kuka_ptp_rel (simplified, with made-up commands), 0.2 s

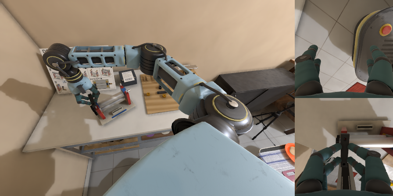R joints 91 20 -85 79 -90 96 -23, 518 -61 966, 0 0 -100, -13 -99 0, 12, tips 19 -12 130, 19 16 131, -19 15 131, -19 -14 130. L joints -13 22 -45 43 -163 18 -57, 93 291 373, 0 0 -100, 0 -100 0, 112, tips 19 66 131, 19 -66 131, -19 -66 131, -19 66 131. Torso joints 661. Base. Head -44 52. Camera 107 -52 1355, 44 -44 -78, -70 -72 0

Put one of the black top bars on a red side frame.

R: PTP_REL {A1 0.08, A2 0.46, A3 -0.30, A4 1.45, A5 -0.79, A6 -0.45, A7 -1.09}
R: GRIP(0.1)
